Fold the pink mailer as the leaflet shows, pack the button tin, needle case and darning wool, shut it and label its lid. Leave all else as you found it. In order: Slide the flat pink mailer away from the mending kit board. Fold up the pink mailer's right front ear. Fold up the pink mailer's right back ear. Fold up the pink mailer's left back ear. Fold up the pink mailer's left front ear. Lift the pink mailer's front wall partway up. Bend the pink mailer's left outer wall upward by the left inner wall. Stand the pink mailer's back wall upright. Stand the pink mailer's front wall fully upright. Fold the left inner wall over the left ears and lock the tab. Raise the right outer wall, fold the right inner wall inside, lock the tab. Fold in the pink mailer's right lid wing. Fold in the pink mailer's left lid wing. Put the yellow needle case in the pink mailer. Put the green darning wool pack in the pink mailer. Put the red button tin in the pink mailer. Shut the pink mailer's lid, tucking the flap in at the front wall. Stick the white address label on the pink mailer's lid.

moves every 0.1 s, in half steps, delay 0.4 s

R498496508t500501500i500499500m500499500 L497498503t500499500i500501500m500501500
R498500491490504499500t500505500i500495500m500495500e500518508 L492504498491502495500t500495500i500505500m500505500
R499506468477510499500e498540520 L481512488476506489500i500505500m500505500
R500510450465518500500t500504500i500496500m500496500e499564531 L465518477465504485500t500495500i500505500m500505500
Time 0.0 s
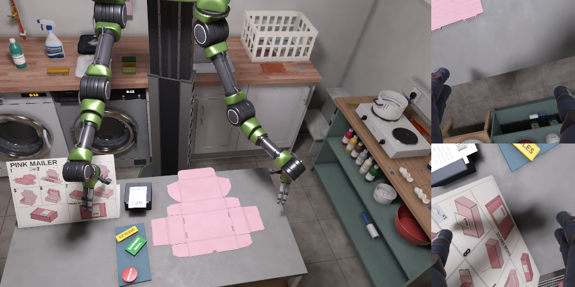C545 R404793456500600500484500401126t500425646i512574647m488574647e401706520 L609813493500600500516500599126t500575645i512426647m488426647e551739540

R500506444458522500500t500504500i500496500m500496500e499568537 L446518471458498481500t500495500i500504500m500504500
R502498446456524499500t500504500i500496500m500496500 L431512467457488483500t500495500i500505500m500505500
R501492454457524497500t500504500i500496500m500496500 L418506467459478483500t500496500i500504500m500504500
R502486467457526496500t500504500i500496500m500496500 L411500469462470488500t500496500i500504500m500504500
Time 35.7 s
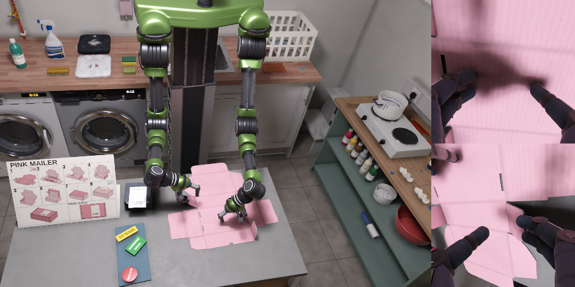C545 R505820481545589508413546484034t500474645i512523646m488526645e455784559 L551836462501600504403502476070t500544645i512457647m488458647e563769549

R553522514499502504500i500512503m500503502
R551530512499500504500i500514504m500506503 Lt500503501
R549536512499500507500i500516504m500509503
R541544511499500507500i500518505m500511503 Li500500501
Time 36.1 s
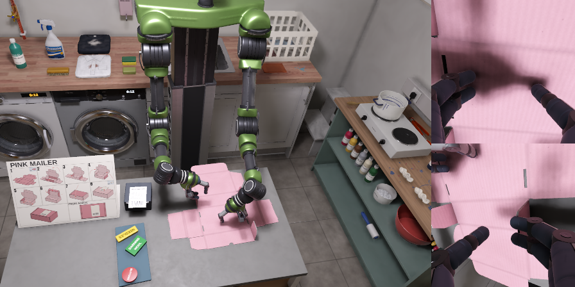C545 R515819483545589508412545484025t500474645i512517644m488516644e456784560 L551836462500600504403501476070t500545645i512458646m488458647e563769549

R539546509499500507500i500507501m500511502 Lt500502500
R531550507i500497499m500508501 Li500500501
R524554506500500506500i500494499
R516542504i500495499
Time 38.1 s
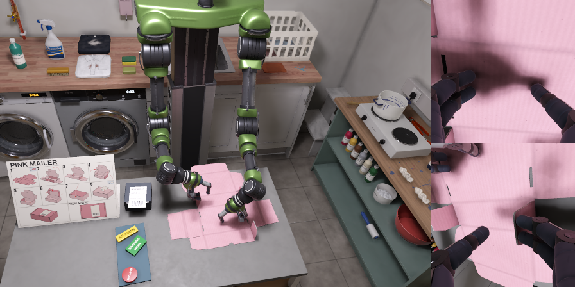C545 R513819483545589508412546485034t500474645i512525647m488526646e456784560 L551836462500600504403501476070t500544646i512457646m488458647e563769549

R482520399499500499500
R486528380
R488532372496500499500
R491534369
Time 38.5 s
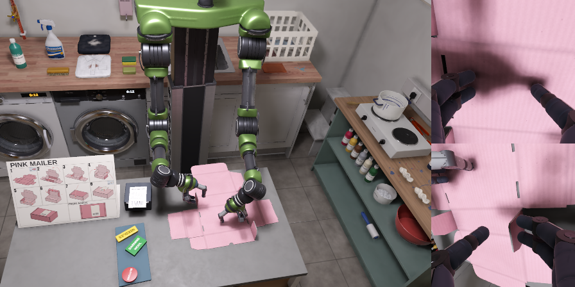C545 R509819475545589507412546487034t500474645i512525647m488525646e456783553 L551836462500600504403501476070t500544646i512457646m488458647e563769549

R494534369494502500500
R494534371
R496534378494500500500
R495524411
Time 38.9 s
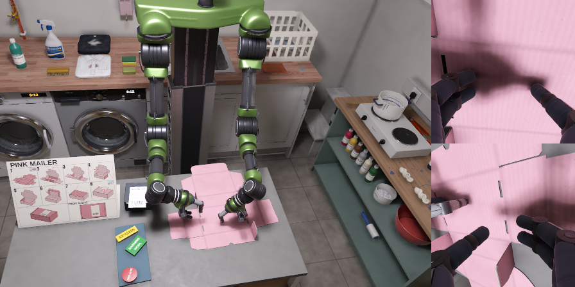C545 R507824454546588506413547486034t500474645i512525647m488525646e458778534 L551836462500600504403501476070t500544646i512457646m488458647e563769549

R498514452
Lt500503500
hold
hold
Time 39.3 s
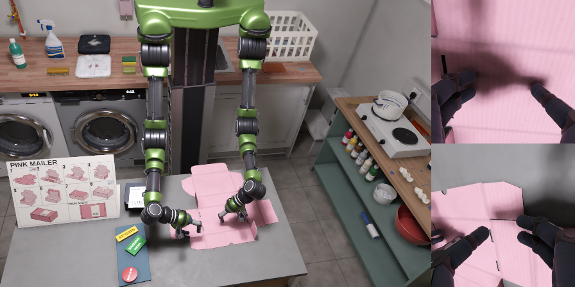C545 R506830434547588504413547485034t500474645i512525647m488525646e459764511 L551836462500600504403501476070t500544646i512457646m488458647e563769549

R500500500
R501504501500502500500
R501512501499504501500
R506522503
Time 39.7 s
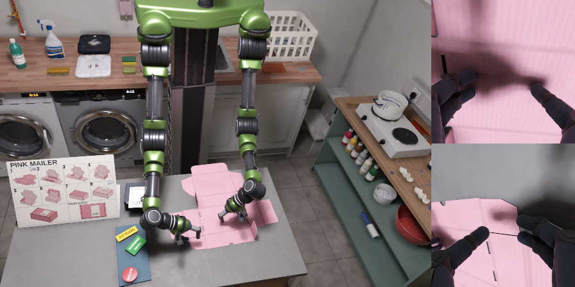C545 R506830432546588504413546484034t500474645i512525647m488525646e459762509 L551836462500600504403501476070t500544645i512457646m488458647e563769549

R507526504497504503500 Li500500502
R512524505499504501500
R517516505 Lt500503501
R517510505
R513506504 Li500500501
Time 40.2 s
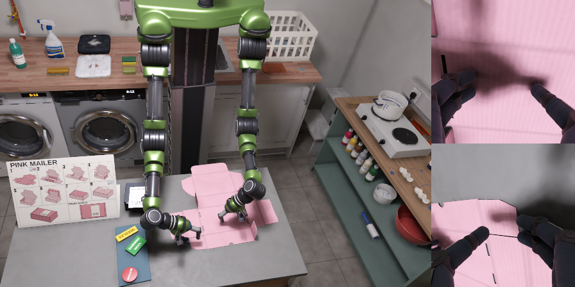C545 R506833432546589502412546486034t500474645i512525647m488525646e459763509 L551836462500600504403501476070t500544645i512457646m488458647e563769549

R510502504
R510492504503498497500m500499501
R510478504506496497500
R513464504508494497500m500497501
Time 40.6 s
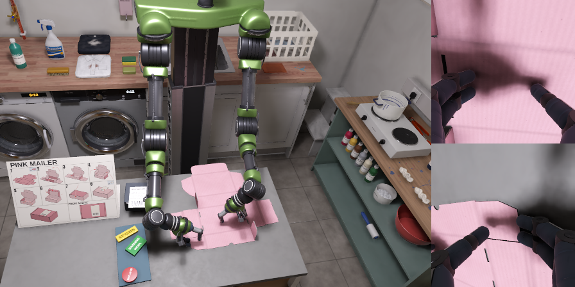C545 R508834432545589501412545487034t500474645i512525647m488526646e460763510 L551836462501600504403502476069t500543646i512457647m488458647e563769549

R519452504508494497500m500495500 Li500501500
R529446507506494497500m500492499 Lt500504500
R537448510m500490498
R546454512m500487498
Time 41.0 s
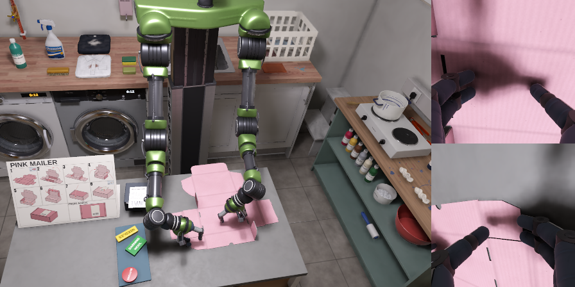C545 R509833432546589503412546486037t500474645i512526647m488530647e460763509 L551836462500600505403501476069t500543646i512457647m488458647e563769549

R553464514m500484497
R559476516501500499500m500483497 Lt500505501
R563490517501500499500m500483497 Li500502501
R561502516i500501500m500489498
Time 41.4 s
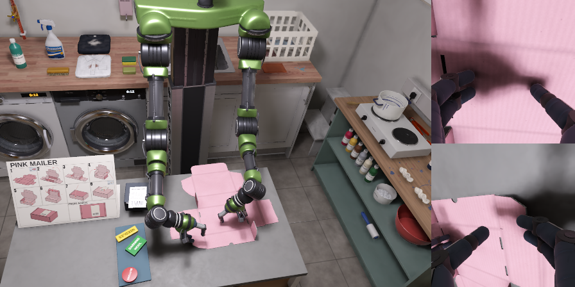C545 R512824433546589507413546485039t500474645i512525647m488534648e462764511 L551836462500600504403501476070t500543645i512456646m488458647e563769549

R559508513501500501500m500498500
R556512514500500503500m500503502
R553518514500500506500m500505502
R550524514497500506500m500508503 Li500500501
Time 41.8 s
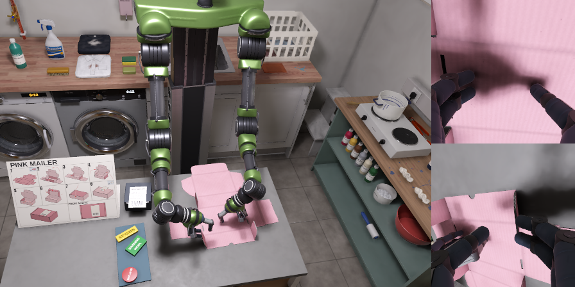C545 R521819435545589507413546485029t500474645i512524647m488516644e465765512 L551836462500600504403501476070t500544646i512457646m488458647e563769549

R547530511499500507500m500509503
R541536511499500507500m500511503 Lt500503500
R536544509499500507500m500511503 Li500499501
R530552506496502507500m500508501
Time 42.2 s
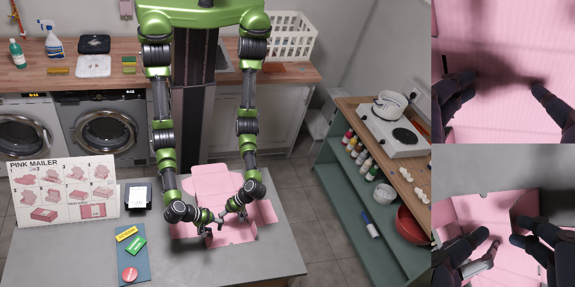C545 R530821438543590508412544485029t500474645i512525647m488515644e470764513 L551836462500600504403501476070t500545646i512458646m488458647e563769549

R523552505m500506501
R513538504496502504500
Rm500502500
Rm500502501 Lt500503501
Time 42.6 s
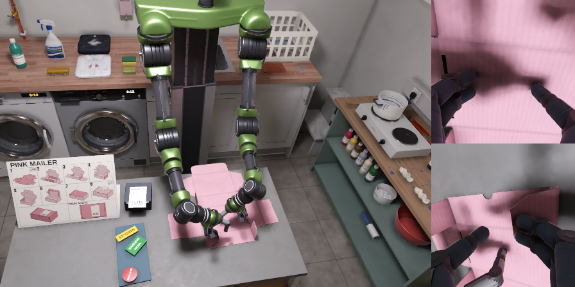C545 R537828439540592507410540485034t500474645i512525647m488525647e473763512 L551836462500600504403501476070t500545645i512457646m488458647e563769549

R500500500501500499500
R490478499503498494500
R477458495503498491500
R464446491503498491500m500501501
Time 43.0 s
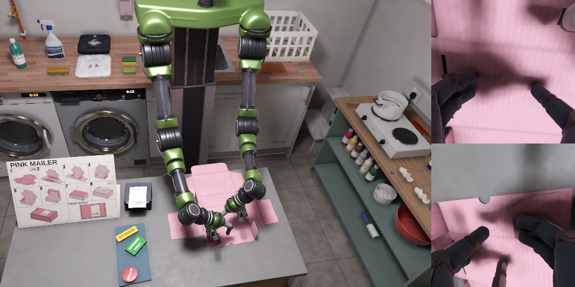C545 R539832439537593505408537485035t500474645i512525646m488526646e475762512 L551836462500600504403501476070t500544645i512457646m488458647e563769549

R454448490503500491500m500500501
R450456489503500491500m500499500 Lt500503500
R449464488503500491500m500497499
R453472489500502492500
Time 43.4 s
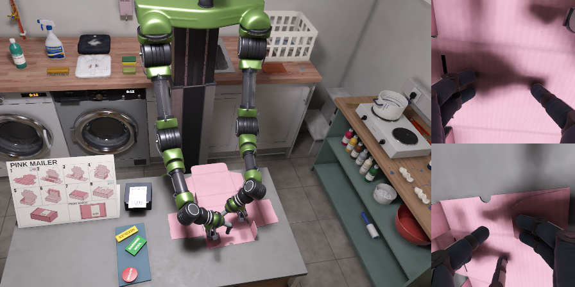C545 R537828439539592506410540485036t500474645i512525646m488528647e472764513 L551836462500600504403501476070t500544646i512457646m488458647e563769549

R461478489494502492500
R470484486487504491500
R481484479483504489500
R492488473480504487500
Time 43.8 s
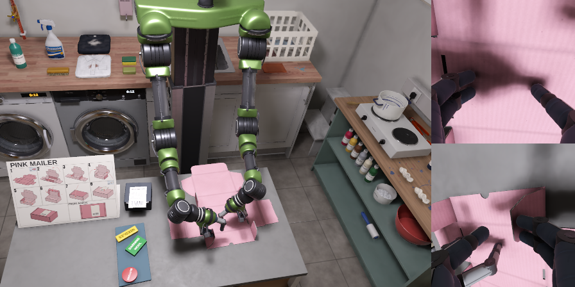C545 R529821437544590507412544485035t500474645i512525646m488527647e468765513 L551836462500600504403501476070t500544645i512457646m488458647e563769549

R500490467478502485500
R510494463475500483500
R518498460472500480500
R525504458471502478500
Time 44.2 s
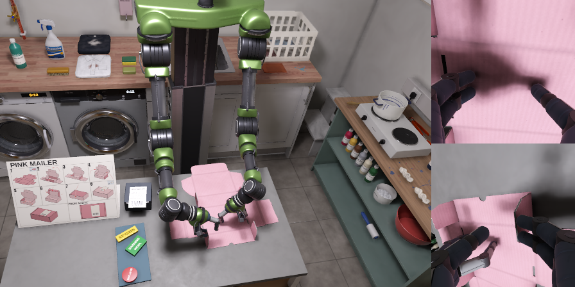C545 R524818434549587500414548484034t500474645i512525646m488526647e465767516 L551836462500600504403501476070t500544645i512457646m488458647e563769549

R526508464475502480500 Lt500502501i500499502
R517506475483502486500
hold
hold
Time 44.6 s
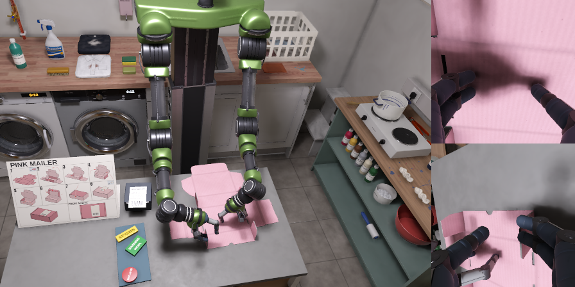C545 R526817428558581488419554476034t500474645i512525646m488525647e464766514 L551836462500600504403501476070t500544645i512457646m488458647e563769549

hold
Lt500503500
hold
Li500500501
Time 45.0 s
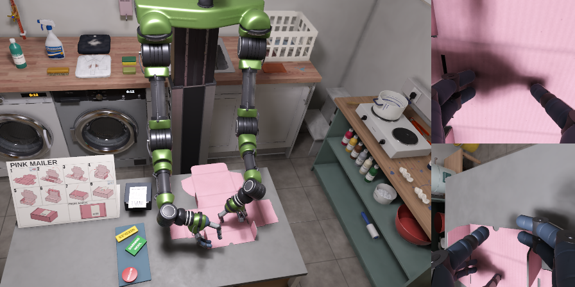C545 R529817424563575480423557472034t500474645i512525646m488525647e465765512 L551836462500600504403501476070t500544646i512457647m488458647e563769549

R503502500 Li500499500
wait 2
R501500501
Lt500503501i500500501
hold
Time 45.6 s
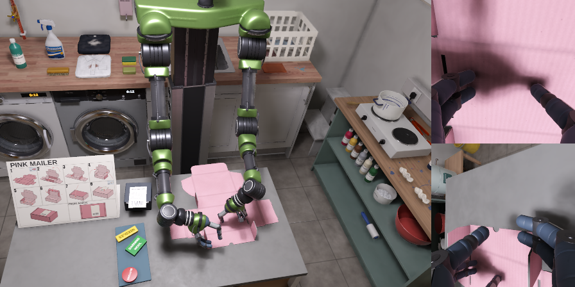C545 R529818424563575479423557472034t500474645i512525646m488525647e465765512 L551836462500600504403501476070t500544645i512457647m488458647e563769549

hold
R499504513499498499500
R497506524
R496504534497496497500
R493494537496492499500
R493486543494488500500
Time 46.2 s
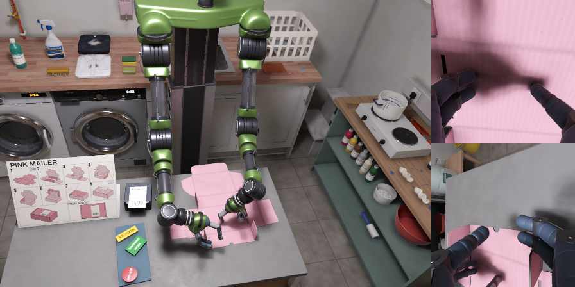C545 R529818424563575479423557472034t500474645i512525646m488525647e465765513 L551836462500600504403501476070t500544646i512457646m488458647e563769549

R491482551493484499500
R489484558491484497500
R487488561491486497500 Lt500504500
R485494566489490498500
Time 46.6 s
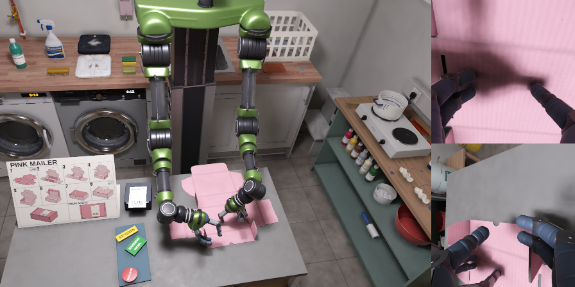C545 R528817429565573480425558468034t500474645i512525646m488525646e464769518 L551836462500600504403501476070t500544646i512457646m488458647e563769549

R485500566487492496500
R487508567487496496500m500503501 Lt500503501
R487514564486498495500m500504501
R488522563486500495500m500505501
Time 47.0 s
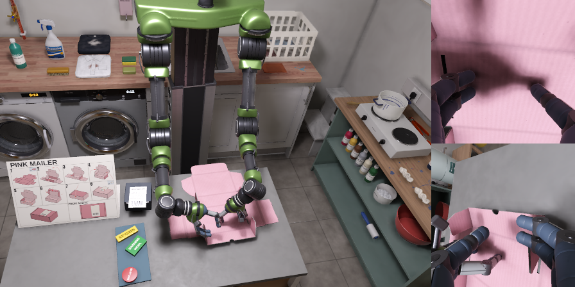C545 R527814438567572481428556459033t500474645i512525646m488523646e462774527 L551836462500600504403501476070t500544645i512457646m488458647e563769549

R488526560484500496500m500506501
R490528548487500496500m500507502
R493526537490500496500
R497518521m500507502
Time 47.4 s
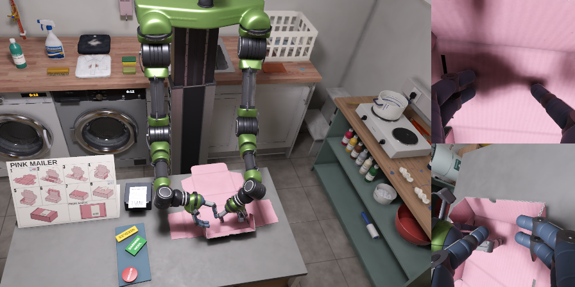C545 R524814448569569476430553452032t500474645i512525646m488522646e459780539 L551836462500600504403501476070t500544646i512457646m488458647e563769549

R499510507
R504500493503500500500m500507501
R505494483507500501500m500507501
R509486470511500502500
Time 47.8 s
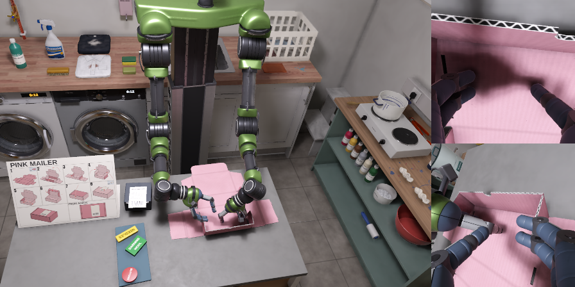C545 R523817456570565471431551448033t500474645i512525646m488523646e458782548 L551836462500600504403501476070t500544646i512457646m488458647e563769549

R511482456514500502500m500508501 Lt500503500i500500502
R514482447516500504500
R515486440516500504500m500508502
R515490443514500502500 Li500499501
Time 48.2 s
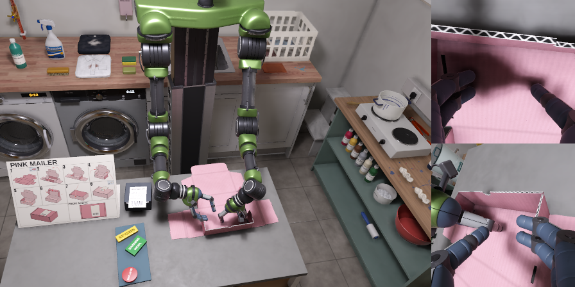C545 R523817455570566472431551449034t500474645i512525646m488524646e458781545 L551836462500600504403501476070t500544646i512457646m488458647e563769549

R512492449511500502500
R511488461510500501500
R507482471507500501500
R499480480506500503500
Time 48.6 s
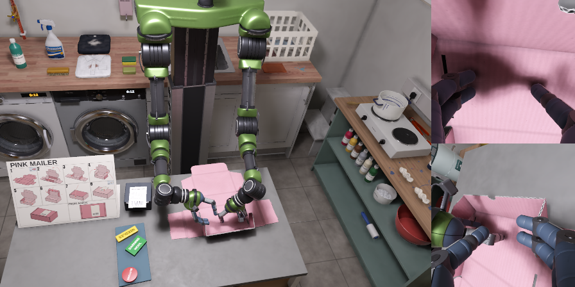C545 R525813447568569478430554453034t500474645i512525646m488524646e460778534 L551836462501600504403502476070t500544645i512457647m488458647e563769549

R487482485507502504500m500496499
R471492493510502507500m500494498
R453504500514504508500
R431522510519504512500
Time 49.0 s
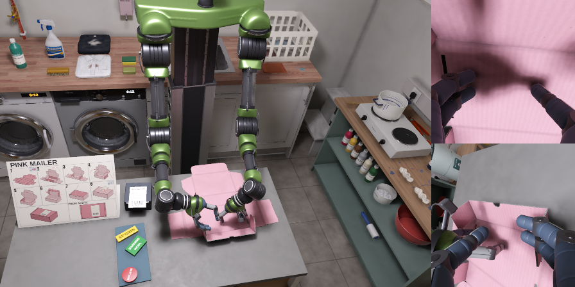C545 R526811441568571482430556456037t500474645i512525646m488531648e462774527 L551836462500600505403501476070t500544645i512457647m488458647e563769549

R409538519525506515500
R395550525526508516500m500499500
R388556530529508516500
R385558533528508517500
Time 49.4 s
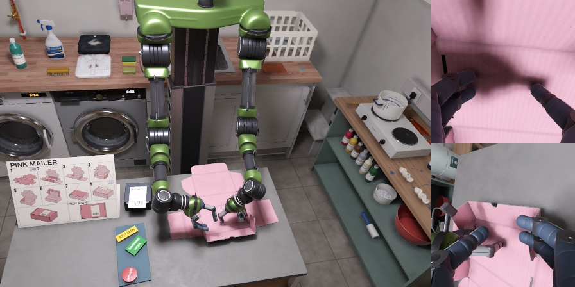C545 R521810440565575485427556460035t500474645i512525646m488526646e460774526 L551836462500600504403501476070t500544645i512457647m488458647e563769549

R385560533528508517500 Lt500503501
R387560534528508517500
R394558532526508516500
R423542524519504512500
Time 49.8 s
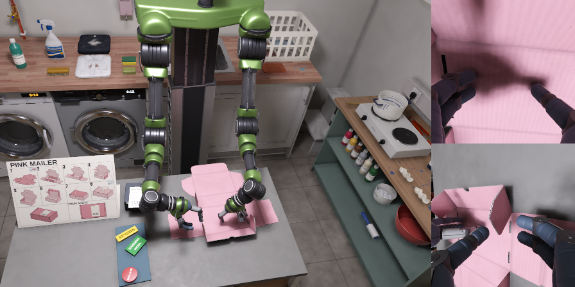C545 R504818444558581494421554472034t500474645i512525646m488525646e455775528 L551836462500600504403501476070t500544645i512457647m488458647e563769549

hold
R486508503504500504500
hold
hold
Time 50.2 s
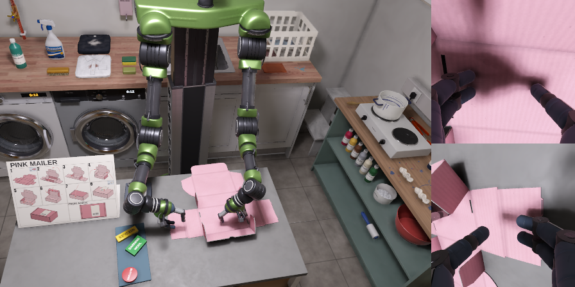C545 R485828450550586505415550484034t500474645i512525646m488525646e450775529 L551836462500600504403501476070t500544646i512457647m488458647e563769549

Lt500504500
R503504500
R504514501 Li500500501
R507522501 Li500500501
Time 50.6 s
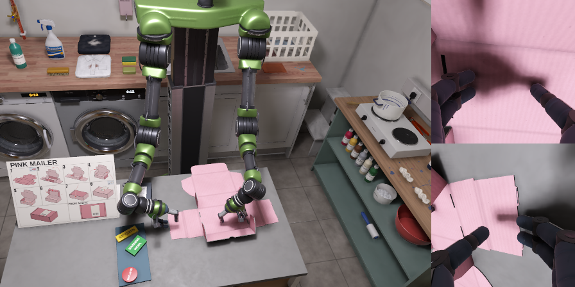C545 R481830451548587507414549486034t500474645i512525646m488525646e449775528 L551836462500600504403501476070t500544646i512457647m488458647e563769549

R509526503 Li500500501
R513522501 Li500499500
R516514504 Li500499500
R516506504 Li500499500
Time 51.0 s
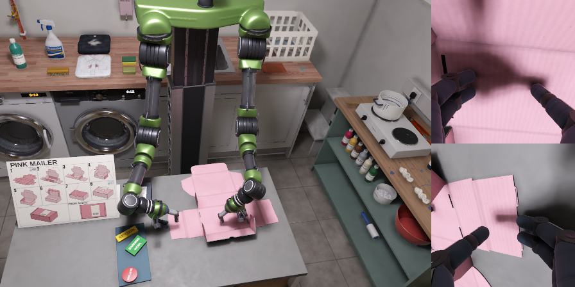C545 R482832451548587508414549486034t500474645i512525646m488525646e449775528 L551836462500600504403501476070t500544645i512457647m488458647e563769549

R513504504 Li500500501
R510500504 Lt500504501i500500501
R510490504m500499501
R513478504m500498501
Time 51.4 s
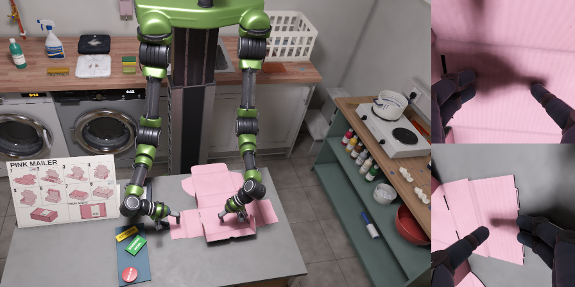C545 R484834451548588507414548485034t500474645i512525646m488526646e450775528 L551836462500600504403501476070t500544645i512457646m488458647e563769549

R514468505i500499500 Li500501501
R517460505m500494500 Lt500505501
R521456506i500496499m500492499
R526458508i500494499m500490498
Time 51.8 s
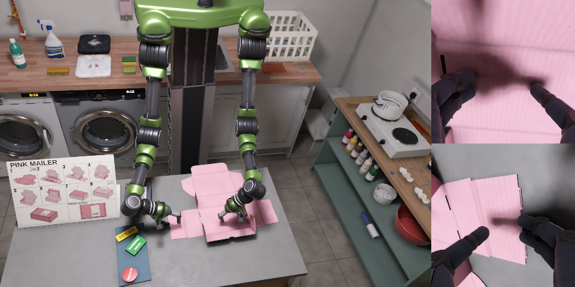C545 R484833451547588507413548485038t500474645i512527647m488529647e450775529 L551836462500600504403501476070t500543645i512456646m488458647e563769549

R527462509i500497499m500487497
R527470509i500499500m500484497 Li500502501
R527476509i500501500m500483496
R519484506m500482496
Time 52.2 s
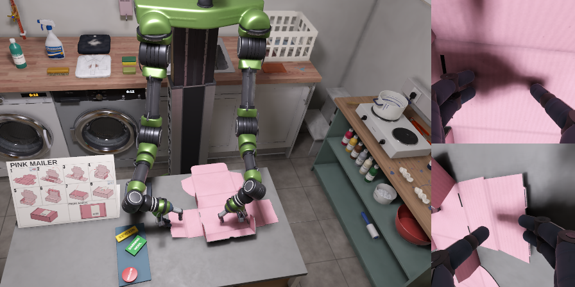C545 R486826452547588507413548485039t500474645i512525646m488534648e451776531 L551836462500600504403501476070t500543646i512456646m488458647e563769549

R506496503m500483496 Lt500505500
R490504499m500487497
R477508495501500499500m500496500 Lt500505500
R469506493m500506502
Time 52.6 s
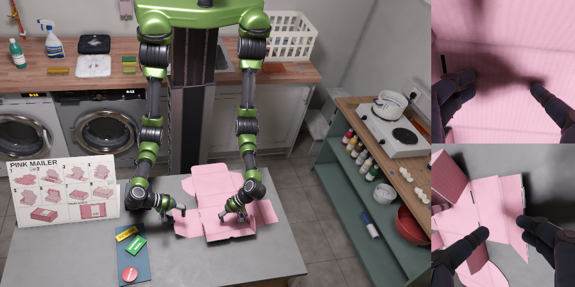C545 R489821453547588507413547485035t500474645i512525646m488526646e452777532 L551836462500600504403501476070t500544646i512457646m488458647e563769549

R466506493m500509503
R469512493m500508502 Li500500501
R479522494
R487532496 Lt500504500
